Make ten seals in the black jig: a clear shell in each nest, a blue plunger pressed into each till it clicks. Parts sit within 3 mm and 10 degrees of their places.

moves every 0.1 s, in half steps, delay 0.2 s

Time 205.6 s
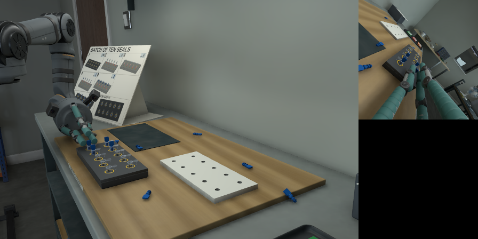C514 R437554426549511414507401491014e402487495

hold
hold
hold
R502494500
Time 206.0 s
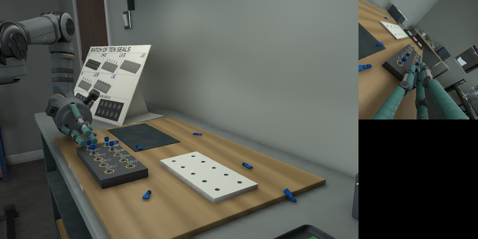C514 R437554426549512414507401490018e401487495

R500480500
R500468498
R500464500
R498464508504500504526
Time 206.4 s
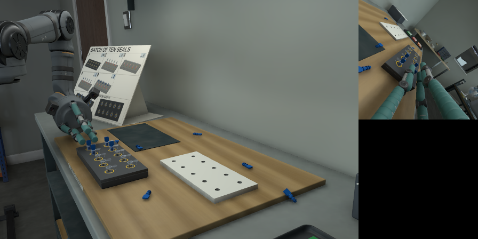C514 R437551426549512414507401490018e401482494

R495468520515500509500
R492480535527500512500
R491492549539502516500e496396440
R489500559550510507500e504398424
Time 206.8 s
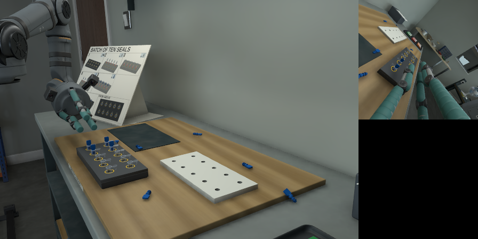C514 R436544429548522415512402482029e400466489

R490502563563524486500e507412419
R490502565572540468500e509430417
R488502565576556460500e510440423
R490504563576568460500e514452425
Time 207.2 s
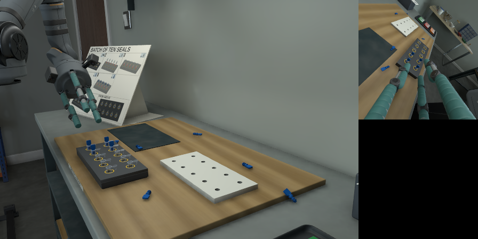C514 R434544442541556428505420441044e401447471

R490504563572574464500
R490502563568580470500
R490504563567586478500
R490504563563590484500
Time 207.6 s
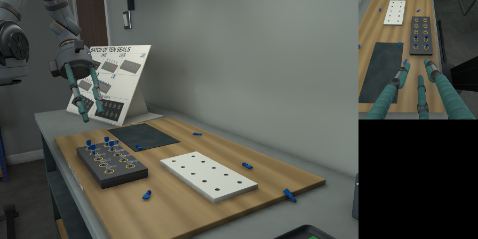C514 R431545456528581449449468420044e404437455

R492504563558592493500
R490506563552596499500
R490506565546600501500
R490504567538604504500
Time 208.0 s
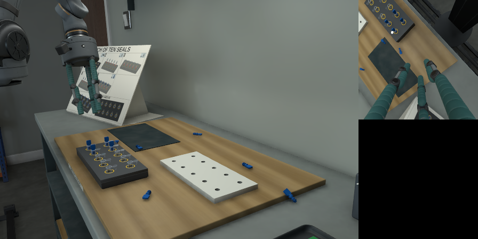C514 R428546470512597477406504467044e408434444

R488504567526604504500
R488504565516604503500
R487502559508606502500
R489502549504604502500
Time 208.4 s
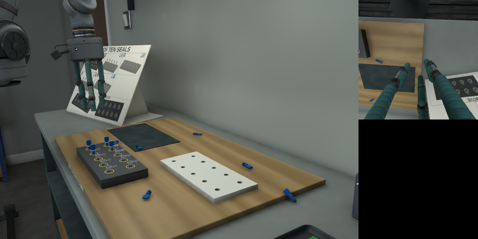C514 R426546484501600497411503545044e409434445

R492500537502600500500
R493502524502582500500
R497506516502556498500
R498508508500534498500
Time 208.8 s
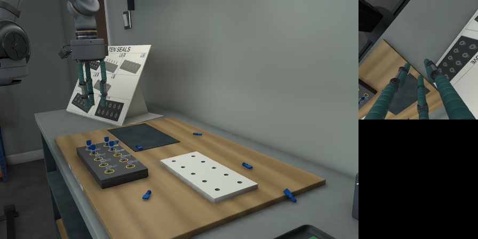C514 R424546494500600499467501594044e408435452

R498510502
R500508500
hold
hold
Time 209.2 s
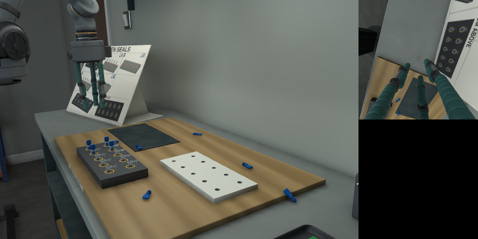C514 R423548496501600499488501599044e408436454

hold
B500499500
B500492500
B500480500
B500466500
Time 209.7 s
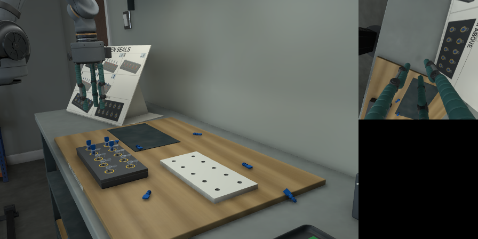C514 R423549495501600499488501599044e408436453

B500454500
B500445500
B500441500
R500500500 B500441500
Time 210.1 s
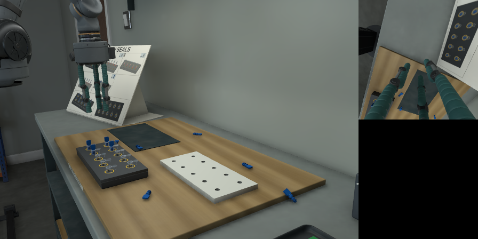C514 R431549481501600499488501599044e417436437

B500446500
B500452500
B500463500
R498502502500500500500 B500476500
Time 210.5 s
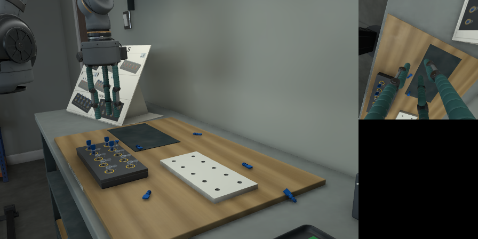C514 R444548459500600499488501599044e429436415

B500490500
hold
hold
hold
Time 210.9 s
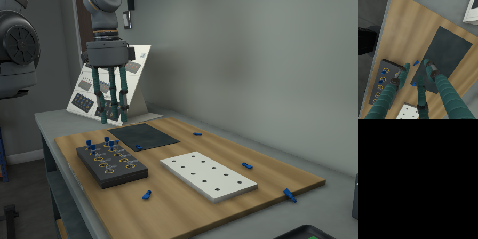C514 R448549451500600500488500599044e433436409

R502498498
hold
hold
hold
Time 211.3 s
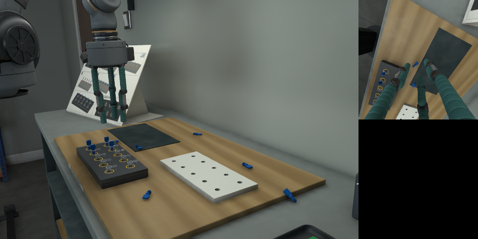C514 R448548452500600499488501599044e432436410

R502514500
R504528498
R504534500
R502534500
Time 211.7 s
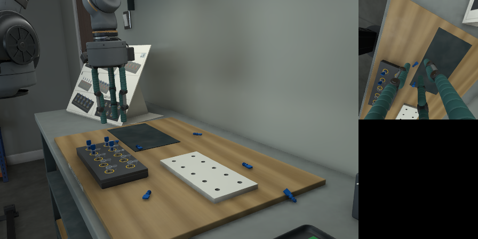C514 R448551452500600499488501599044e433437411

R500530500
R500522500
R500512500
hold
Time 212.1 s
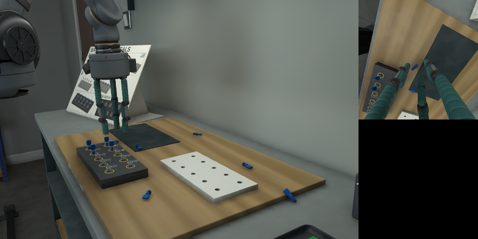C514 R448558451500600499488501599044e435440415

hold
hold
R500502502500500500475
R500506502498502500500
R500510502
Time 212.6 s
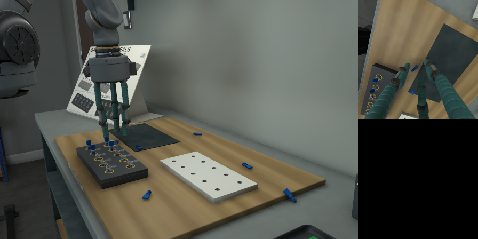C514 R448559451500600499488501599044e435440415

R500512502
R500512502
R500510500
R500510500
